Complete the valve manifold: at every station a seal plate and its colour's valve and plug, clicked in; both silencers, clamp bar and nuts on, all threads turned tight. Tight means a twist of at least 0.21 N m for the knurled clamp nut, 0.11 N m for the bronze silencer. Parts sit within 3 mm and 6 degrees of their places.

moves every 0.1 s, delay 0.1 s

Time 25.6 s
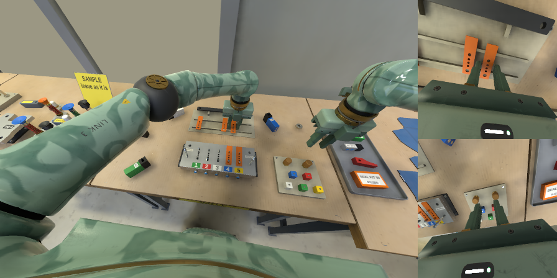C554 R585594310499600499599500486028e630531254 L527621353499600500599501486028e473547310

hold
L500500499
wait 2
R497501510500497499500 L499489497
R493503522500494499512 L497479494e487480508
R489505534500490500500 L491474483e474470513
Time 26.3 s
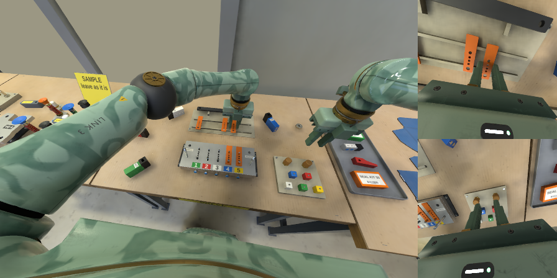C554 R583595315500600499600500490040e628531259 L527617352499600501599501485021e470543312

R487507542500487500500 L485475468e463466514
R485508548501486500500 L479478457e460465511
R484509551501485500500 L477482452
R484511552501484500500 L476486450
R484512551501485500500 L476490450
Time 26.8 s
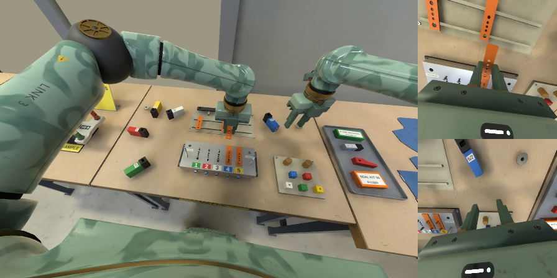C554 R576600340500600498599501516040e614536279 L517607331500600501599500486021e451525317

R486513547501486499500 L478496454
R488514539502488499500 L482502460
R492515525502492500500 L489510475
R497514512 L495513489
R500510505501499500500 L499511496
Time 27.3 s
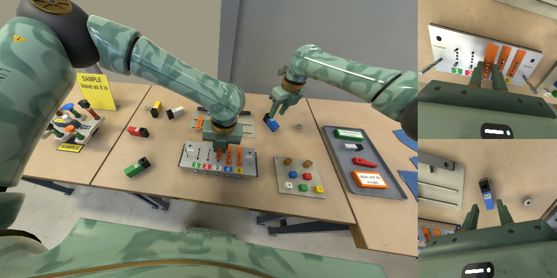C554 R571608357500600498594501533040e598543291 L509609314499600500599501486021e445522317

R500504502 L500506498
hold
R500500499
hold
hold
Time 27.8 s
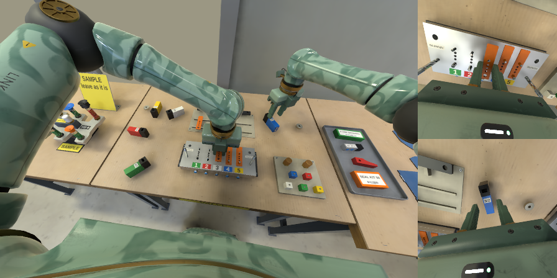C554 R571609358500600499594500533040e597543291 L509611314499600500599501486021e445523317

R500508499 L500501501
R500516499 L500504501
R500522499 L500508501501500499500
R500522500 L500510500
R500518499 L500510499
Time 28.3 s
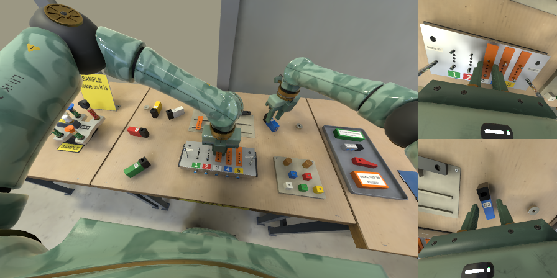C554 R571618357500600499594500533040e596548291 L509614314500600501599500486021e445525317

R500510500 L500507500
R500504500
hold
R500499499
R500499499500500500460
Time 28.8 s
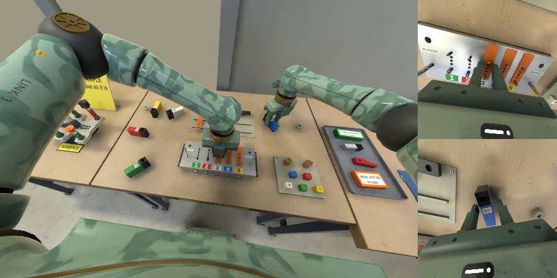C554 R571621357500600499594500533040e595550291 L509616314500600501599500486021e446526318

hold
hold
hold
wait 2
L500500499500500500510
L500500499500500500507
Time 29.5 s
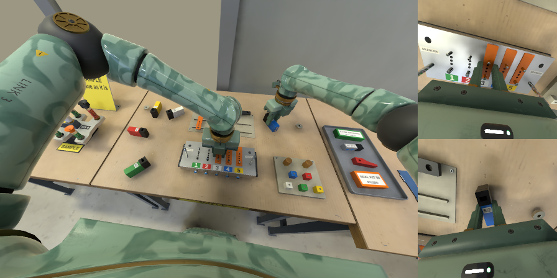C554 R571621357500600499594501533021e595550291 L509616314500600501599500486031e446526318

hold
hold
R499494499 L499493500
R497485497500501499500 L499483500
R489477490500503500500 L497479507
